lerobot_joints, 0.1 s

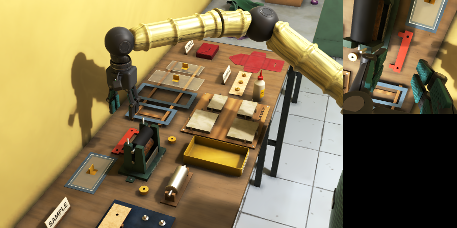R joints 114 24 75 74 112 91 -42, 869 -64 149, 0 1 -100, 100 0 0, 56. Torso joints 441. Camera 311 946 931, 30 -76 -58, -93 -36 0
{"j1.pos": 113.6, "j2.pos": 23.9, "j3.pos": 75.2, "j4.pos": 74.5, "j5.pos": 112.2, "j6.pos": 90.8, "j7.pos": -41.9, "grip.pos": 50, "t1.pos": 440.8}

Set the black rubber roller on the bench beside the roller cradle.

{"j1.pos": 115.5, "j2.pos": 23.9, "j3.pos": 75.8, "j4.pos": 78.6, "j5.pos": 113.6, "j6.pos": 91.2, "j7.pos": -37.8, "grip.pos": 50, "t1.pos": 440.7}
